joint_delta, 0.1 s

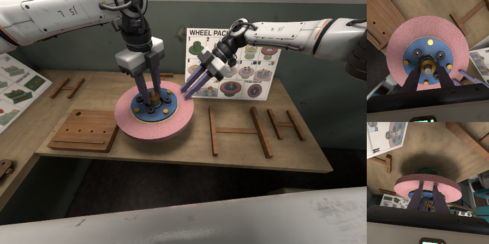R joints 98 28 -113 63 -27 68 92, 542 -54 133, -18 69 -70, -97 -26 0, 30. L joints 101 19 -93 81 -80 92 -67, 502 69 163, 0 0 -100, 77 -63 0, 46. Torso joints 385. Base. Head -5 54. Camera 142 -7 484, 58 -6 -81, -9 -100 0

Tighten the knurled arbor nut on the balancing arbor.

R498498498500498497501501 L494501510500493506355492 B500500500 E500500
